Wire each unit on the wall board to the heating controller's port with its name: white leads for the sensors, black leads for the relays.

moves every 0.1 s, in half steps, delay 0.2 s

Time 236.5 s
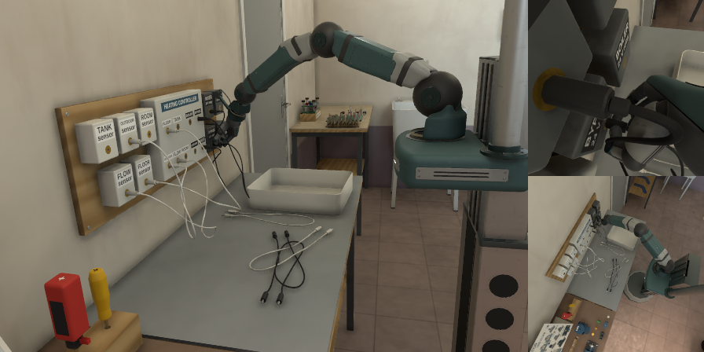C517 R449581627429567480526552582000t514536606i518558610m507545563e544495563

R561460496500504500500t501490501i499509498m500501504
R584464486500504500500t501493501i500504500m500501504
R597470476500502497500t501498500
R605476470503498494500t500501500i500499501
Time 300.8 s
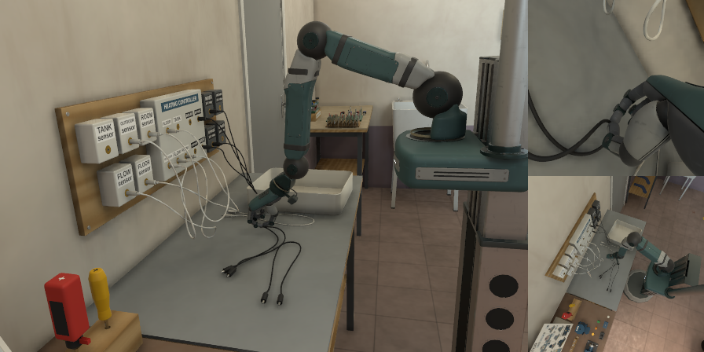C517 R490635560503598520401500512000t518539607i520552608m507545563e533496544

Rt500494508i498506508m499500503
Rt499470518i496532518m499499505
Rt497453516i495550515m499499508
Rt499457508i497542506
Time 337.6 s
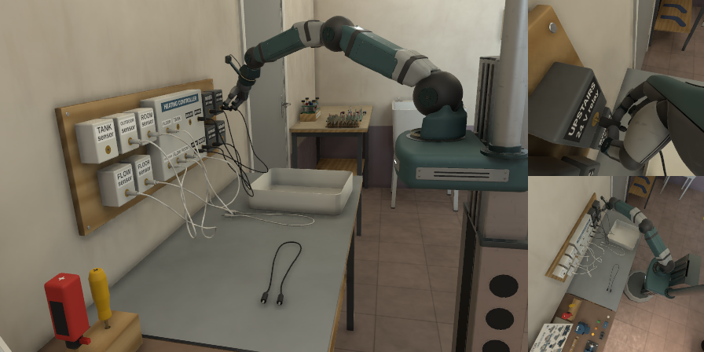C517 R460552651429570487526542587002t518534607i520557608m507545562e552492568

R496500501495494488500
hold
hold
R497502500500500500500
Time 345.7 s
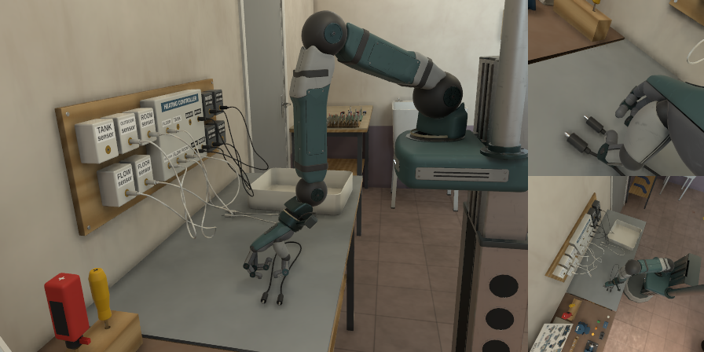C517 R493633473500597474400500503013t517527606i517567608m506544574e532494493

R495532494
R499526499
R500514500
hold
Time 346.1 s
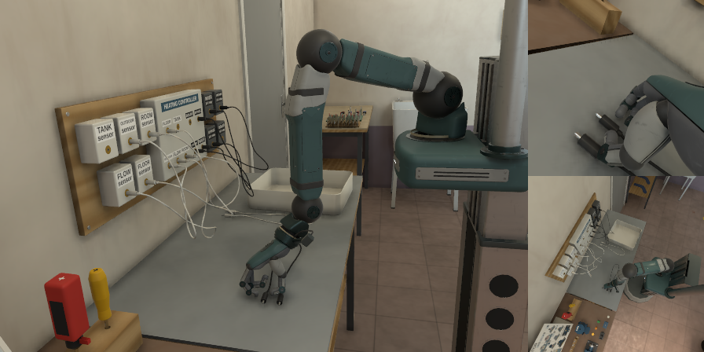C517 R491642470500597474400500502013t517527607i517567608m506544574e528503490

hold
Rt500505500i500495500
hold
Ri500495500
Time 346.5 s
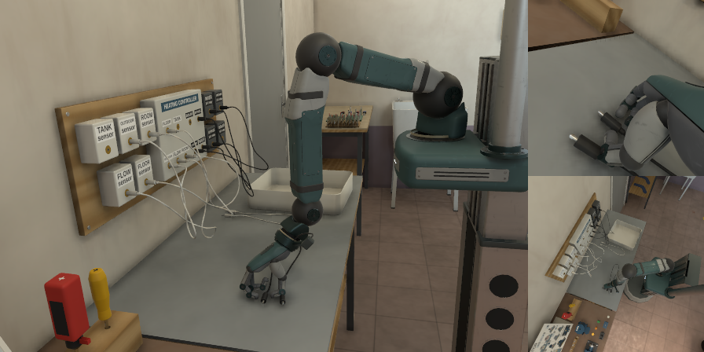C517 R491643470500597474400501502013t517527606i517567608m506544574e528505490

Ri501494500
Rt500502500i501494500
Rt500498500i501494500
Rt500497500i501494500
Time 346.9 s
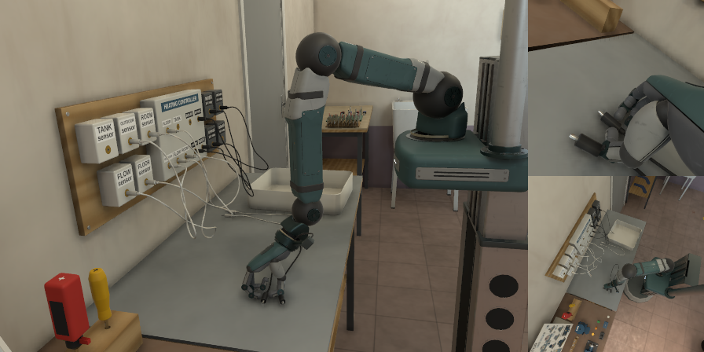C517 R491643470500597474400501502006t517531607i518561608m506544574e528505490

Rt500501499i500498499
R500502500501498501500t500506498i500496497m500500498
Rt501510497i501494496m500500497
Rt500506498i501495497m500500497
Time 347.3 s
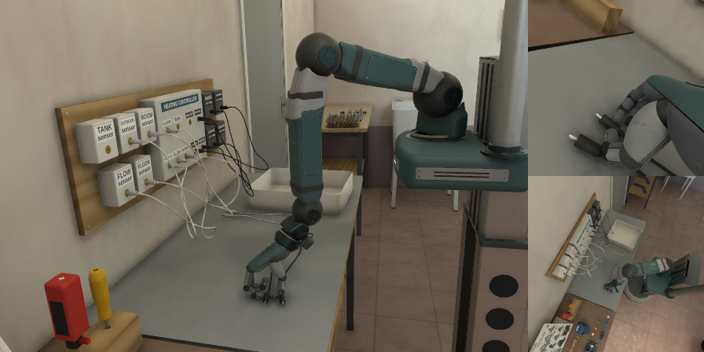C517 R491643470500597474400500501004t518531606i519556608m506544574e528505490

Ri501496498m500500497
Rm500500497
Ri501495498m500500497
Rt500505498i501494497m500500497
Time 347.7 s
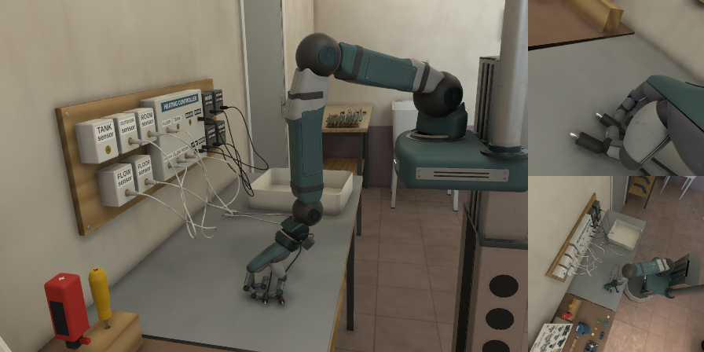C517 R491643470500597474400500501002t518533606i519556608m506544571e528505489

Ri501493497m500500497
Rt500506497i501492496m500500497
R500500500t500507497i501491496m500500497
R500496500m500500497
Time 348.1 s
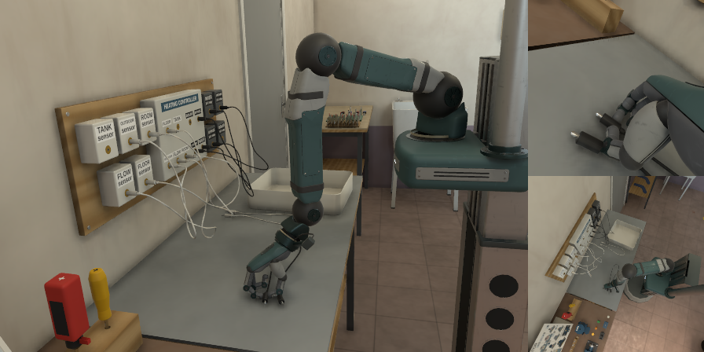C517 R491643470500597474400500501001t518534606i519556608m506544567e528505490

R500482503t501506497i502492496
R500458503500502500500t501504498i501494497m500501498
R501434513497506500500i501495497m500501500
R500414530494514497500
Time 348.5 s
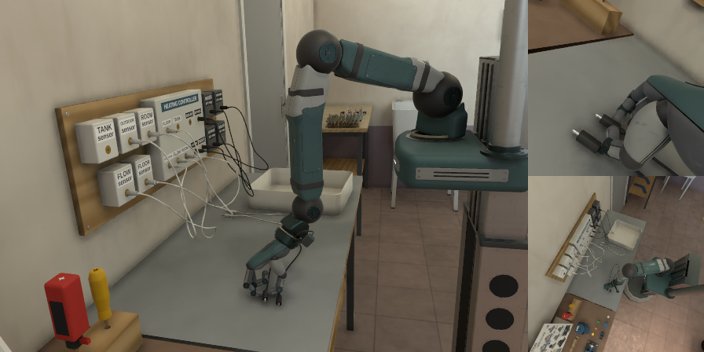C517 R491640471500597475400500501001t517534607i519556609m506544564e528503490

R499406550490524492500i501494497m500500501
R497402568488534492500t500505498
R496402579485540492500t500506497i501493496
R496402582485542492500t501507497i502492496m500500499
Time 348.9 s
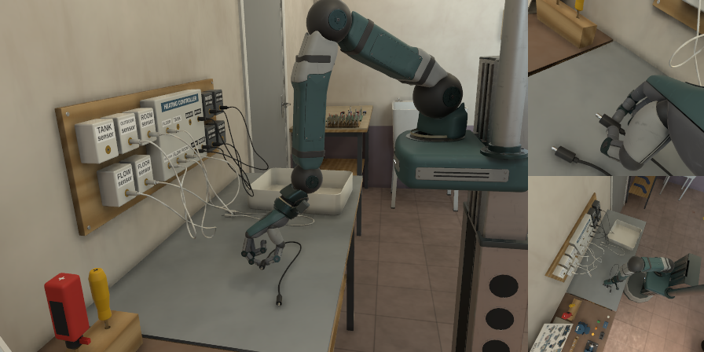C517 R491621478499595469401503515002t518533607i518556609m506545564e535487496

R497402583485542492500t501507496i502491495
R497404583485542492500t501508496
R496404585485542492500
R496402585483544494500
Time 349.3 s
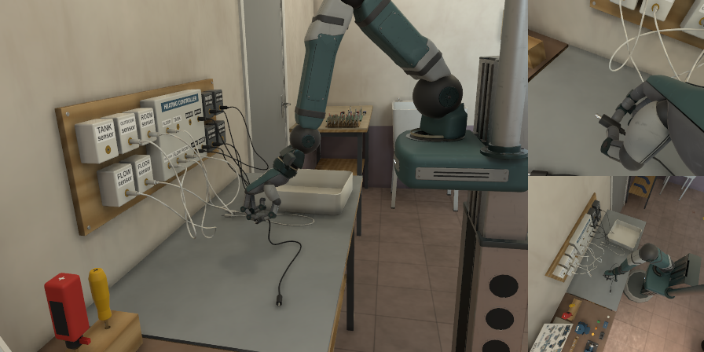C517 R490600495492591460411512544002t517534607i519556609m506545563e548469508

R493406587485544495500
R486416594485546495500
R475428601483548496500
R464440609483550496500
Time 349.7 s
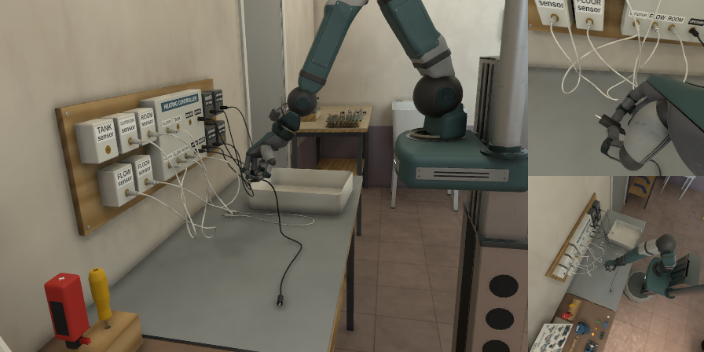C517 R488579512482586453430522568002t517534607i519556609m506545563e567456516

R456454613483550496500
R451466615485548498500
R448472618485546498500
R448474618484546501500
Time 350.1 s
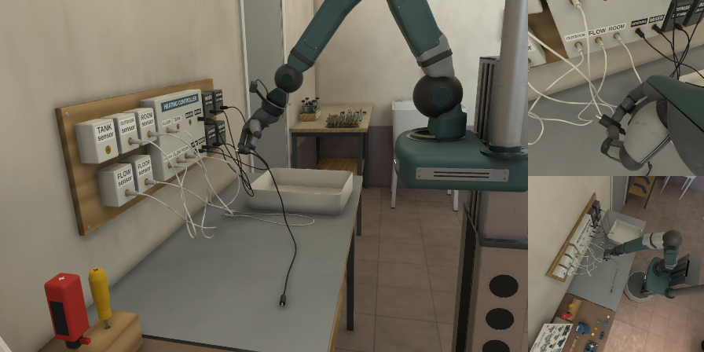C517 R480567534466580451459534585002t517534607i519556609m506545563e573453521

R448474618484544501500
R449474617484542501500
R448476612486540502500
R444480602487536501500
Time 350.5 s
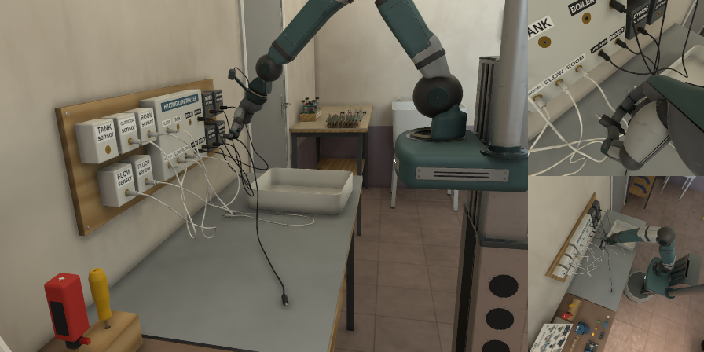C517 R468561558451575456488545589002t517534607i519556609m506545563e567457528

R439486585490526501500
R432494559494516503500
R433500536
R445502520
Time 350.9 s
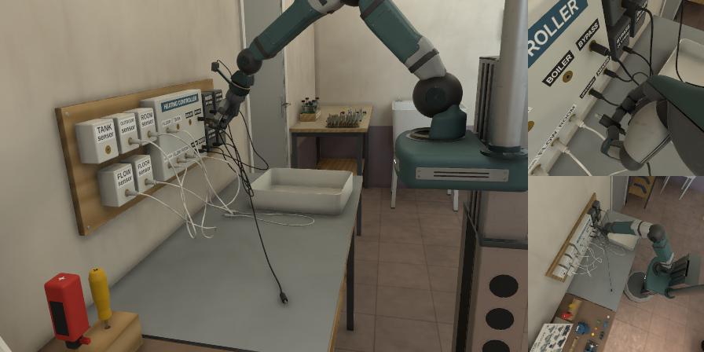C517 R455557578441571462508553585002t517534607i519556609m506545563e558464537

R467502511
R486500505
Rt502506497i501493496
Rt501504498i500495497
